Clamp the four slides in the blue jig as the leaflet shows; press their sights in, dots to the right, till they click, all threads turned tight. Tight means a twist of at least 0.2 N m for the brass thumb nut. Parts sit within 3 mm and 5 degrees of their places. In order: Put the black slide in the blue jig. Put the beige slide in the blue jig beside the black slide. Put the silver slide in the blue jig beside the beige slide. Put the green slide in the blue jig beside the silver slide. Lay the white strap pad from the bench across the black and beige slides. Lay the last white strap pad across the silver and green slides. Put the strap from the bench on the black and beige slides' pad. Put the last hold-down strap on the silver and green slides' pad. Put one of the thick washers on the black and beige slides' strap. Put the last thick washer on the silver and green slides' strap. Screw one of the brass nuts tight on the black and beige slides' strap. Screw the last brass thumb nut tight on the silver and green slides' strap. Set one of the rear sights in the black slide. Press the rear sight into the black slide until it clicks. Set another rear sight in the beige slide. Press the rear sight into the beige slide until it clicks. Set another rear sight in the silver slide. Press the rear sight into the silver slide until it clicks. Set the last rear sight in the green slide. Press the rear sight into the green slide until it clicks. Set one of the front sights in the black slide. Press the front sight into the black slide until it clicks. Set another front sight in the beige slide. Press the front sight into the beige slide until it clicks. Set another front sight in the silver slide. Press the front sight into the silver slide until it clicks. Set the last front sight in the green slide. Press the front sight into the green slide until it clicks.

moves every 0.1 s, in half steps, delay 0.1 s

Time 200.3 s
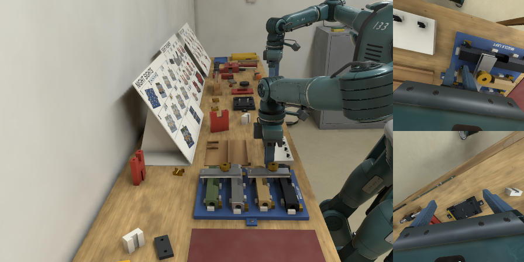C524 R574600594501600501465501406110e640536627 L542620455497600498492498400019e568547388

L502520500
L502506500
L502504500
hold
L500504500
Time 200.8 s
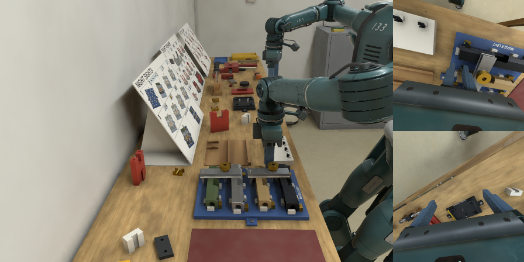C524 R574600594501600501465501406110e640536627 L542620455499600499492499400018e569547387

L500504500502500498500
hold
L500500502
L503482506
L505464517500500500503
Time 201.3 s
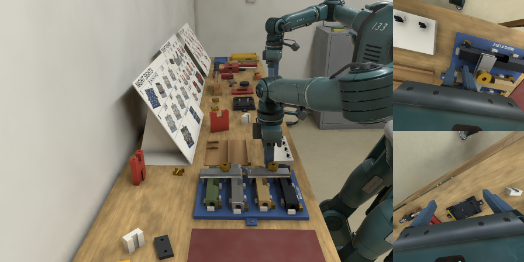C524 R574600593501600501465501406110e640536627 L542618455500600499492499400018e569547387

L512466557e468480540
L521480596500502500500e446486574
L525494620e438494598
L527500623e442502611
L526502613502502500500e455504605
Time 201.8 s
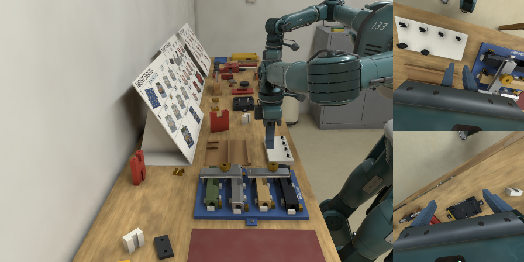C524 R574600594501600501465501406110e640535627 L547613480500600499491499400021e556544407

L521506596
L513516565
L506520537
L502516514
L503506504500502500500
